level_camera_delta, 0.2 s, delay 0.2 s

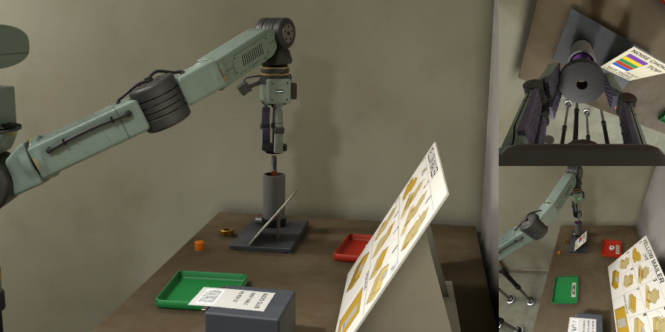R 57 288 1737, 0 100 0, 22 0 -98, 52. Base. Camera 1313, 0 19 98, 100 0 0

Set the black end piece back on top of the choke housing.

R500505500500500500495
